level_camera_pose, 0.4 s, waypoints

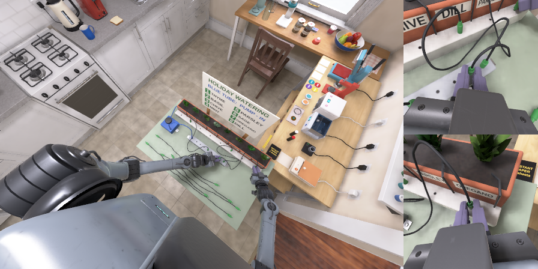R 366 944 70, 9 65 75, 99 0 -12, 11. L 118 949 138, 75 64 17, 22 0 -97, 11. Base. Camera 1891, 0 95 32, 100 0 0
R592736268509565575599500488011 L530737284575564517522500403011 B500500500

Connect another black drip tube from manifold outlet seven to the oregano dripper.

R590741265508569572599500488000 L527743283571569516522500402000
